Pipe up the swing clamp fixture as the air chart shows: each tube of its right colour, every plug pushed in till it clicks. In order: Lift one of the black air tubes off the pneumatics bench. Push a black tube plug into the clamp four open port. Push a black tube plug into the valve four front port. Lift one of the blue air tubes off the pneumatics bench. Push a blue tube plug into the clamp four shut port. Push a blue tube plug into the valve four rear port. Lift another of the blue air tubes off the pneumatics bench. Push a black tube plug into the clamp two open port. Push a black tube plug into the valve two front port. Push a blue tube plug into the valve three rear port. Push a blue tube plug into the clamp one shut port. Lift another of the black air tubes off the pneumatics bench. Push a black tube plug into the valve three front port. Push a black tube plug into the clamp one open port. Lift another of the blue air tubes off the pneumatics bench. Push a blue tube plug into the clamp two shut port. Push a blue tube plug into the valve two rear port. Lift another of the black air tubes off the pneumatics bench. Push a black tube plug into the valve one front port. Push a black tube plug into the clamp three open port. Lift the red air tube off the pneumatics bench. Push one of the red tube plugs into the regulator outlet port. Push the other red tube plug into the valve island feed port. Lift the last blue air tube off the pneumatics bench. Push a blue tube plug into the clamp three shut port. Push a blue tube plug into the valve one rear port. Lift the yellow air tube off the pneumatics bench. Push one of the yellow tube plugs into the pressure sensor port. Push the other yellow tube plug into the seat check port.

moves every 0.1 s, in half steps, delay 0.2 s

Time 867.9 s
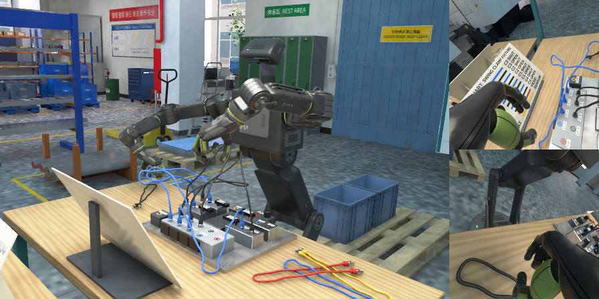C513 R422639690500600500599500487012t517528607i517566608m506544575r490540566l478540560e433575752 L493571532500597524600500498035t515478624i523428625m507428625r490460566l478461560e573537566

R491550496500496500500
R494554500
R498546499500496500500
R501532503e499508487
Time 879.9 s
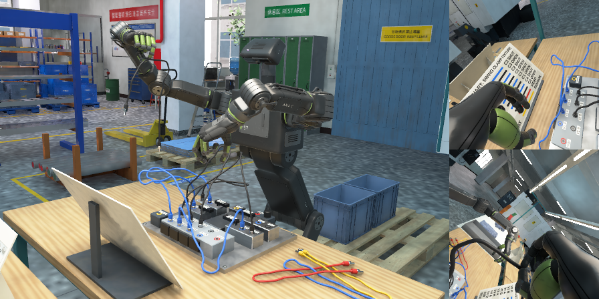C513 R432506622528579446565443450000t517534607i519549608m506545563r490543556l478542551e430533703 L493571532500597524600500499035t515478624i523428625m507428625r490460566l478461560e573537566

hold
hold
hold
hold
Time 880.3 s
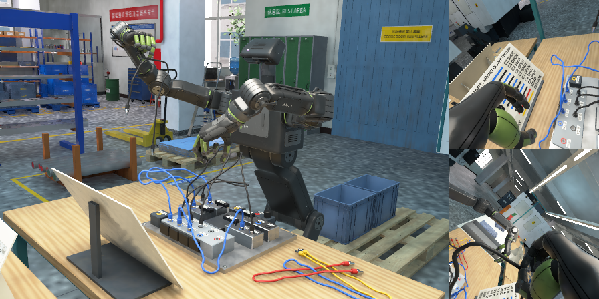C513 R432506622528579446565443450000t517534607i519549608m506545563r490543556l478542551e430533703 L493571532500597524600500499035t515478624i523428625m507428625r490460566l478461560e573537566

hold
hold
hold
hold
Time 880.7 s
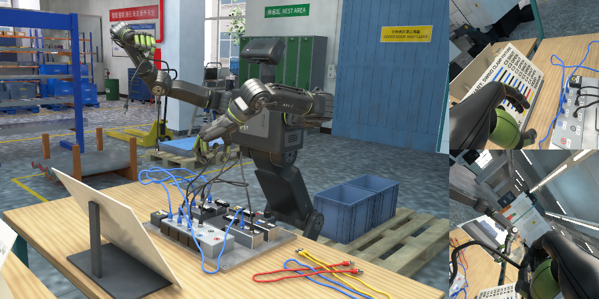C513 R432506622528579446565443450000t517534607i519549608m506545563r490543556l478542551e430533703 L493571532500597524600500499035t515478624i523428625m507428625r490460566l478461560e573537566

hold
hold
hold
hold
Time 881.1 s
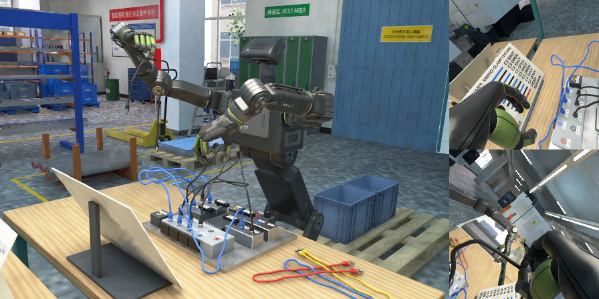C513 R432506622528579446565443450000t517534607i519549608m506545563r490543556l478542551e430533703 L493571532500597524600500499035t515478624i523428625m507428625r490460566l478461560e573537566

hold
hold
hold
hold
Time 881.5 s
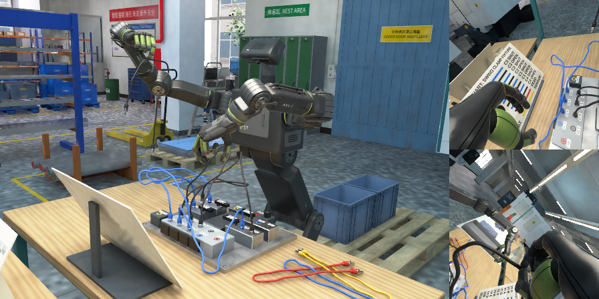C513 R432506622528579446565443450000t517534607i519549608m506545563r490543556l478542551e430533703 L493571532500597524600500499035t515478624i523428625m507428625r490460566l478461560e573537566

hold
hold
hold
B500502500
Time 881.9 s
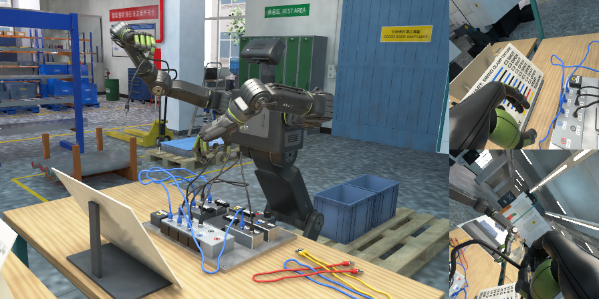C513 R432506622528579446565443450000t517534607i519549608m506545563r490543556l478542551e430533703 L493571532500597524600500499035t515478624i523428625m507428625r490460566l478461560e573537566

B501510500
B502523500
B503536500
B504545500
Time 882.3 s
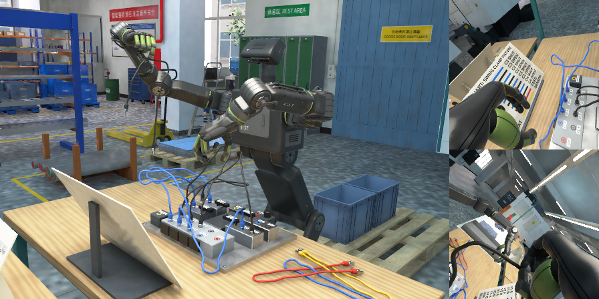C513 R435507619529579445564442450000t517534607i519549608m506545563r490543556l478542551e433533699 L496570528501597524600500498035t515478624i523428625m507428625r490460566l478461560e576537562

B504550500
B504550499
B504546499
B503537500
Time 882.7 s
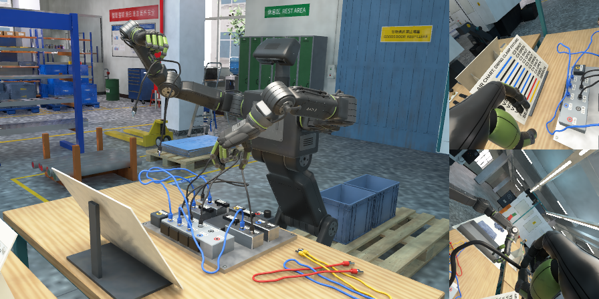C513 R451506599528579446565443450000t517534607i519549608m506545563r490543556l478542551e446533683 L512571509500597525600501498035t515478624i523428625m507428625r490460566l478461560e589538546

B502525500
B501511500
hold
hold
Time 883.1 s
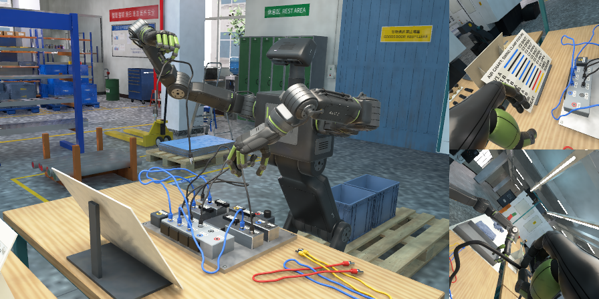C513 R457506592528579446565443449000t517534607i519549608m506545563r490543556l478542551e453533675 L517571502500597525600501498035t515478624i523428625m507428625r490460566l478461560e597537537

hold
hold
hold
hold
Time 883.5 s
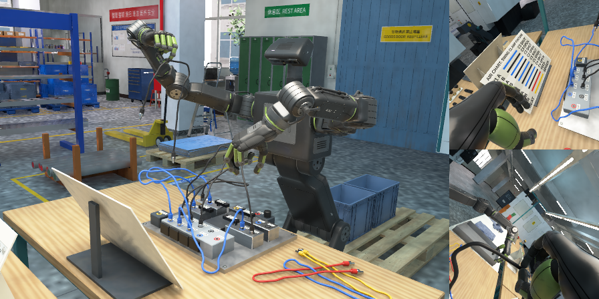C513 R455506594528579445564442450000t517534607i519549608m506545563r490543556l478542551e453533675 L516571504500597524600500498035t515478624i523428625m507428625r490460566l478461560e596537537

hold
hold
hold
hold
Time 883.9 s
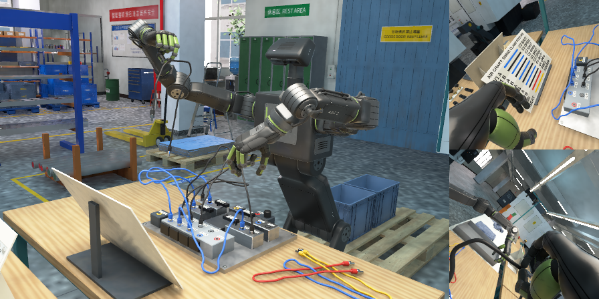C513 R456506593528579446565443450000t517534607i519549608m506545563r490543556l478542551e453533674 L517571503500597524600500498035t515478624i523428625m507428625r490460566l478461560e596537537

hold
hold
R506496496
R508496490
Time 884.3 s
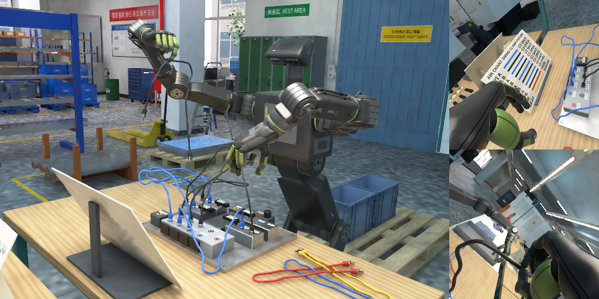C513 R456506593528579446565443450000t517534607i519549608m506545563r490543556l478542551e453533674 L517571503500597524600500498035t515478624i523428625m507428625r490460566l478461560e596537537

R510494485500502500500
R514492480
R519492473500504500500
R521492467 L500500506
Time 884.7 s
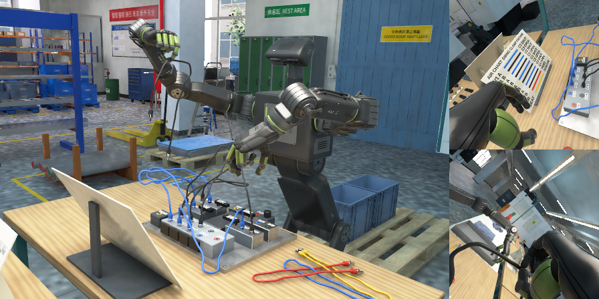C513 R458506589528579446564443449000t517534607i519549608m506545563r490543556l478542551e454532672 L517571503500597524600500498035t515478624i523428625m507428625r490460566l478461560e596537537

R523492462499504502500 L491504518
R527492457497506501500 L483510532
R532496450498506499500 L474516544500504500500
R533500448500506500500 L470518549500506500500
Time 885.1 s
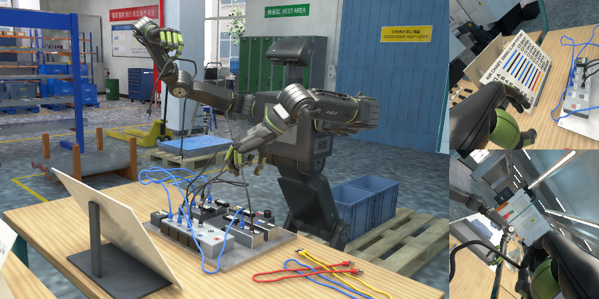C513 R462504580525579444563443447000t517534607i519549608m506545563r490543556l478542551e457530666 L515572506500597524600500498035t515478624i523428625m507428625r490460566l478461560e598538537

R534502447500506500500e517490468 L468516550502506501500
R535504449498506499500e514492469 L470516549502506501500
R537508450498506499500e515500472 L470518550502508501500
R536514452500506500500 L470518550502508501500
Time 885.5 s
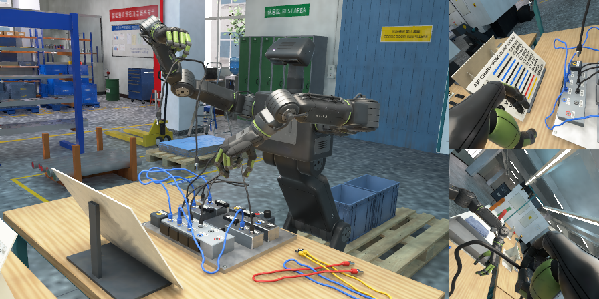C513 R469505568523579444560443444000t517534607i519549608m506545563r490543556l478542551e460529660 L508576516501597525600500494035t515478624i523428625m507428625r490460566l478461560e597539537

R535518454499506502500 L470516550500506500500e480502501
R534522455497506501500 L470516549500506500500e480498503
R533522459498506499500 L470516549502506501500e476504501
R531522465 L470516549502506501500e474508501
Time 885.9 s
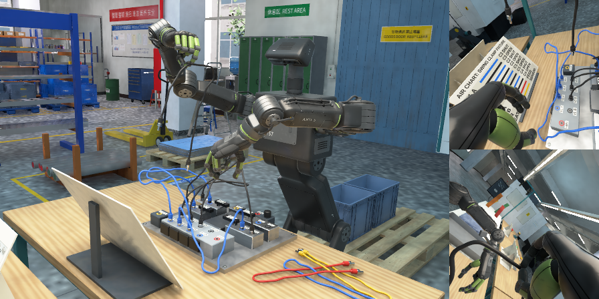C513 R477509556521579442558443442000t517534607i519549608m506545563r490543556l478542551e462530655 L502581526503597526599500489035t515478624i523428625m507428625r490460566l478461560e594540537

R526520471500504500500 L470516549500506500500e473506503
R522520476500504500500 L470518550500506500500e469506503
R520518482498504499500 L470518550502506501500e466504504
R516512487 L471516547502506501500e468506505
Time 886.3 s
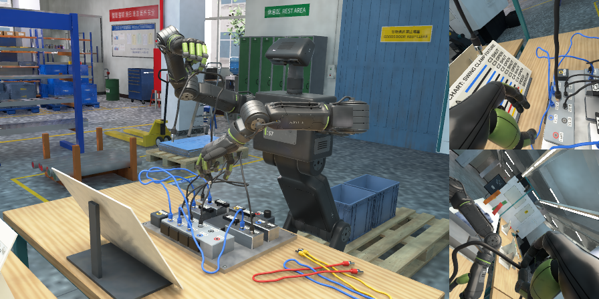C513 R482515549519579442556443440000t517534607i519549608m506545563r490543556l478542551e464532651 L495585536504596526599500484035t515478624i523428625m507428625r490460566l478461560e589541537

R512510492500502500500 L475514542
R508508495 L480510535
R505504498 L490504520
L497500507
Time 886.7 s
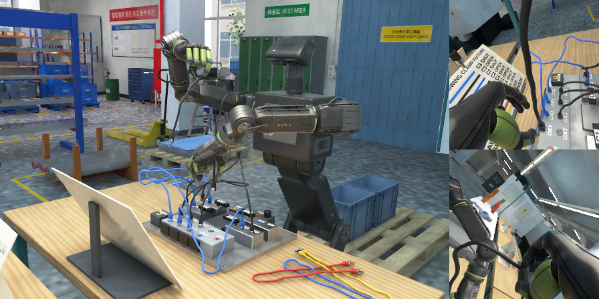C513 R485517546518579442555443439000t517534607i519549608m506545563r490543556l478542551e464534649 L489589545505596527598500481035t515478624i523428625m507428625r490460566l478461560e585541538

hold
hold
hold
hold
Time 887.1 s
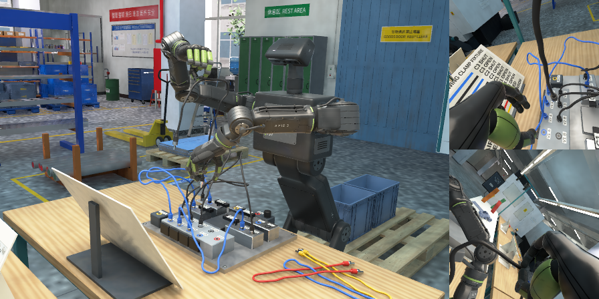C513 R485518545518579442555443439000t517534607i519549608m506545563r490543556l478542551e465534649 L489589546505596527598500481035t515478624i523428625m507428625r490460566l478461560e584542538

R502498507
hold
R500498506
hold
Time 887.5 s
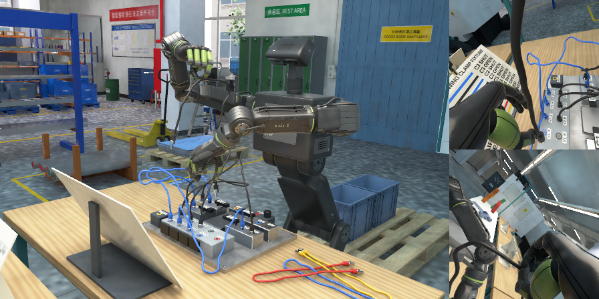C513 R485518545518579442555443439000t517534607i519549608m506545563r490543556l478542551e464534650 L489589546505596527598500481035t515478624i523428625m507428625r490460566l478461560e584542538

hold
hold
hold
hold
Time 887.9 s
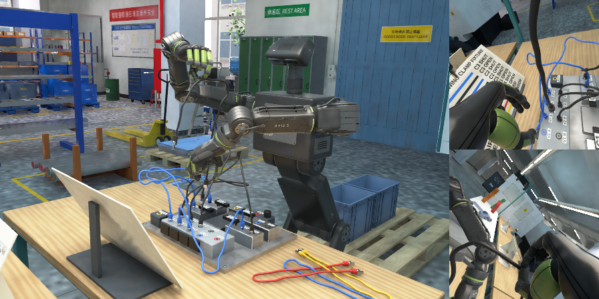C513 R485518546518579442555443439000t517534607i519549608m506545563r490543556l478542551e464534650 L489589546505596527598500481035t515478624i523428625m507428625r490460566l478461560e584542538

hold
hold
hold
hold
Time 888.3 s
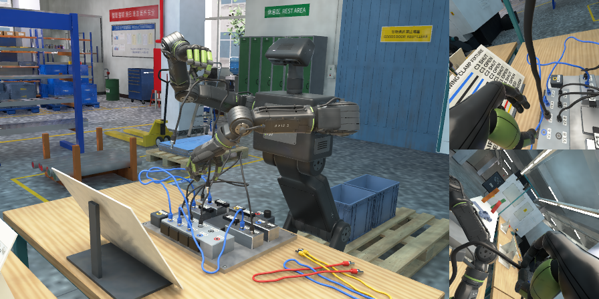C513 R485518546518579442555443439000t517534607i519549608m506545563r490543556l478542551e464534650 L489589546505596527598500481035t515478624i523428625m507428625r490460566l478461560e584542538

hold
hold
hold
hold
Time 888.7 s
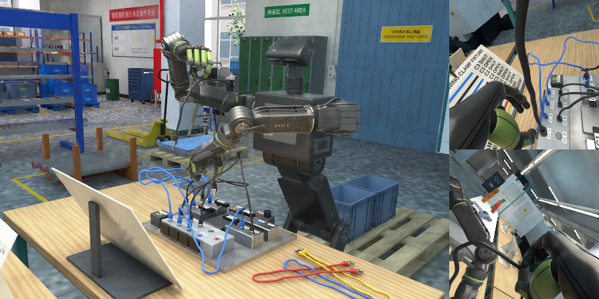C513 R485518546518579442555443439000t517534607i519549608m506545563r490543556l478542551e464534650 L489589546505596527598500481035t515478624i523428625m507428625r490460566l478461560e584542538

hold
hold
hold
hold
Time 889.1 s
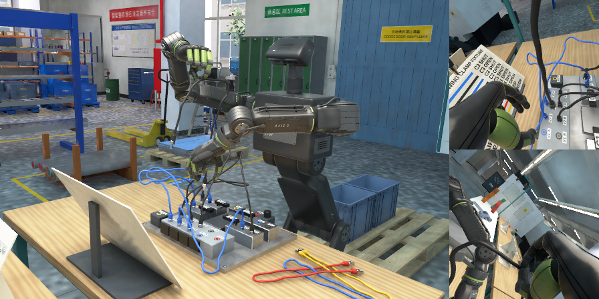C513 R485518546518579442555443439000t517534607i519549608m506545563r490543556l478542551e464534650 L489589546505596527598500481035t515478624i523428625m507428625r490460566l478461560e584542538

hold
hold
hold
hold
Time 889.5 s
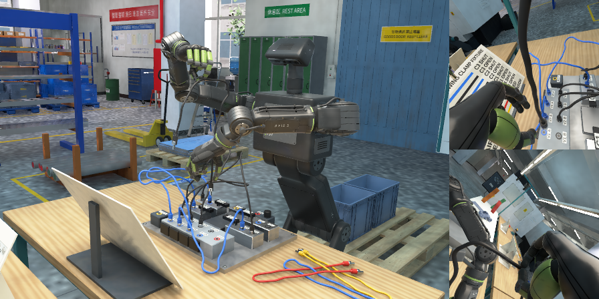C513 R485518546518579442555443439000t517534607i519549608m506545563r490543556l478542551e464534650 L489589546505596527598500481035t515478624i523428625m507428625r490460566l478461560e584542538

hold
hold
hold
hold
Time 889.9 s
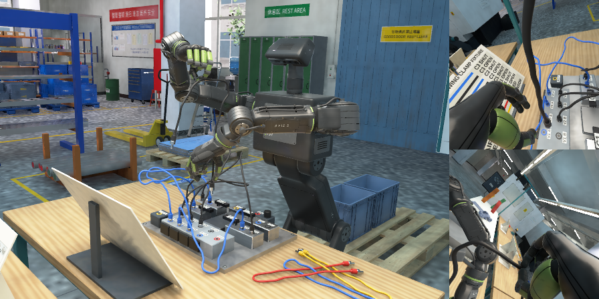C513 R485518546518579442555443439000t517534607i519549608m506545563r490543556l478542551e464534650 L489589546505596527598500481035t515478624i523428625m507428625r490460566l478461560e584542538

hold
hold
hold
hold
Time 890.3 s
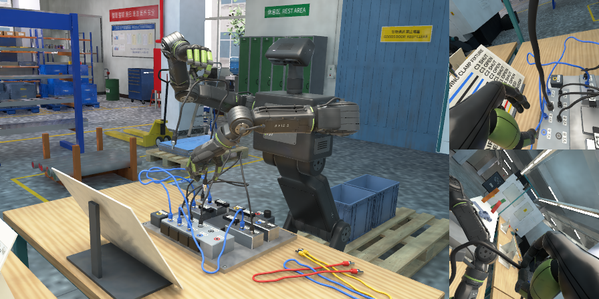C513 R485518546518579442555443439000t517534607i519549608m506545563r490543556l478542551e464534650 L489589546505596527598500481035t515478624i523428625m507428625r490460566l478461560e584542538

hold
hold
hold
hold
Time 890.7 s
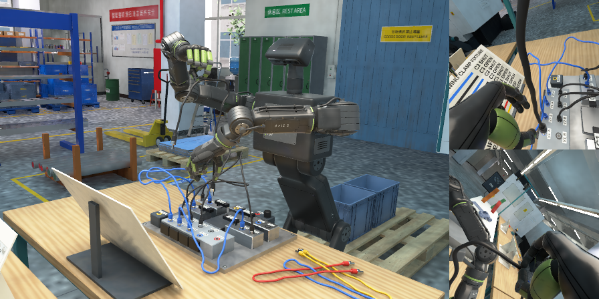C513 R485518546518579442555443439000t517534607i519549608m506545563r490543556l478542551e464534650 L489589546505596527598500481035t515478624i523428625m507428625r490460566l478461560e584542538

hold
hold
hold
hold
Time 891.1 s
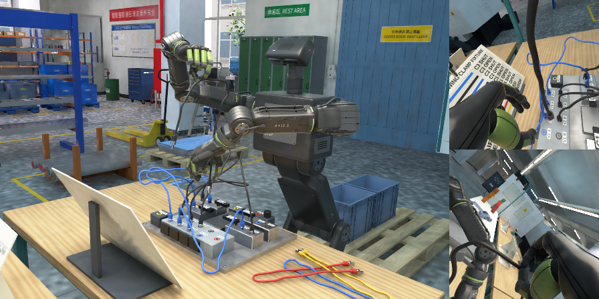C513 R485518546518579442555443439000t517534607i519549608m506545563r490543556l478542551e464534650 L489589546505596527598500481035t515478624i523428625m507428625r490460566l478461560e584542538

hold
hold
hold
hold
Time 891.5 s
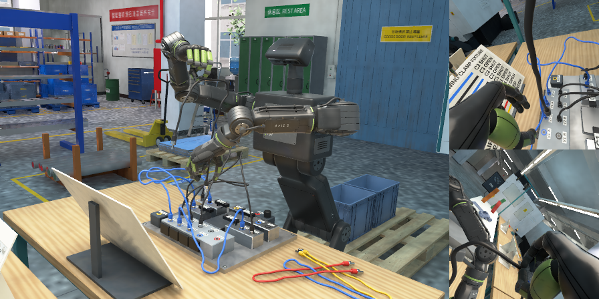C513 R485518546518579442555443439000t517534607i519549608m506545563r490543556l478542551e464534650 L489589546505596527598500481035t515478624i523428625m507428625r490460566l478461560e584542538

hold
hold
hold
hold
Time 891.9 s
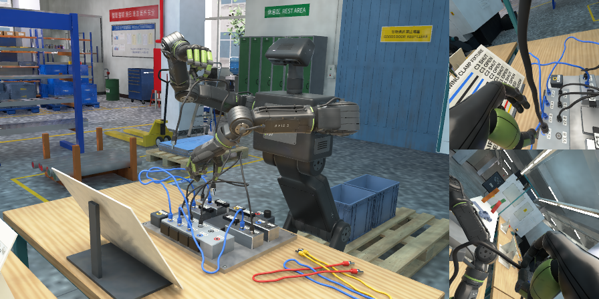C513 R485518546518579442555443439000t517534607i519549608m506545563r490543556l478542551e464534650 L489589546505596527598500481035t515478624i523428625m507428625r490460566l478461560e584542538

hold
hold
hold
hold
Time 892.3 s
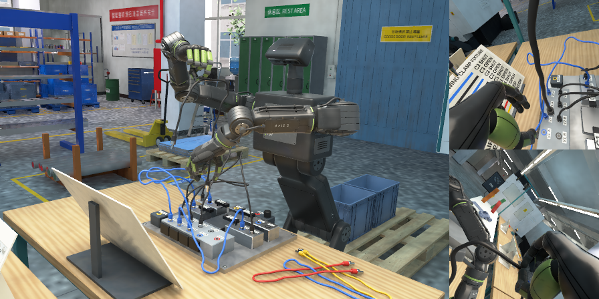C513 R485518546518579442555443439000t517534607i519549608m506545563r490543556l478542551e464534650 L489589546505596527598500481035t515478624i523428625m507428625r490460566l478461560e584542538

hold
hold
hold
hold
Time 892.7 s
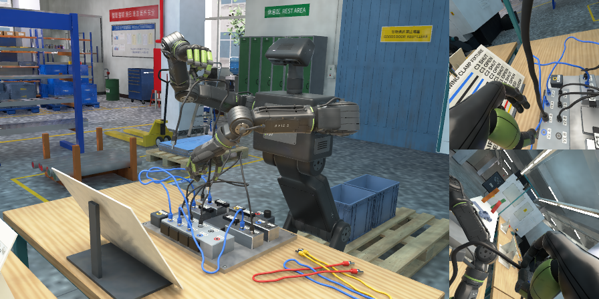C513 R485518546518579442555443439000t517534607i519549608m506545563r490543556l478542551e464534650 L489589546505596527598500481035t515478624i523428625m507428625r490460566l478461560e584542538

hold
hold
hold
hold
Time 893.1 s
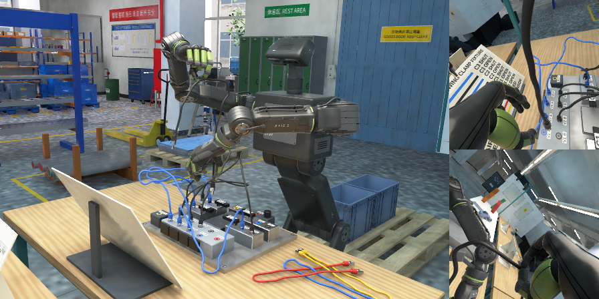C513 R485518546518579442555443439000t517534607i519549608m506545563r490543556l478542551e464534650 L489589546505596527598500481035t515478624i523428625m507428625r490460566l478461560e584542538

hold
hold
hold
hold
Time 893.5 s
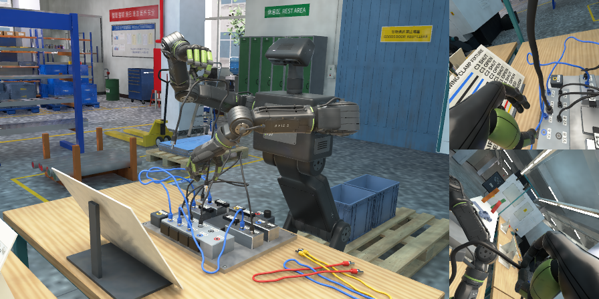C513 R485518546518579442555443439000t517534607i519549608m506545563r490543556l478542551e464534650 L489589546505596527598500481035t515478624i523428625m507428625r490460566l478461560e584542538

hold
hold
hold
hold
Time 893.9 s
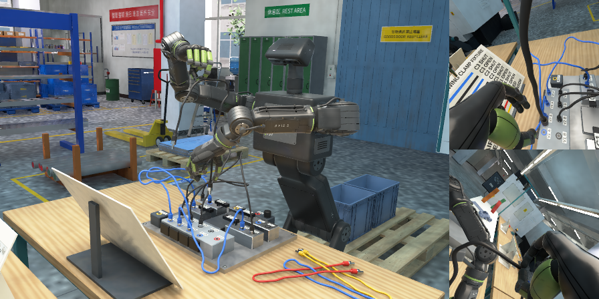C513 R485518546518579442555443439000t517534607i519549608m506545563r490543556l478542551e464534650 L489589546505596527598500481035t515478624i523428625m507428625r490460566l478461560e584542538

hold
hold
hold
hold
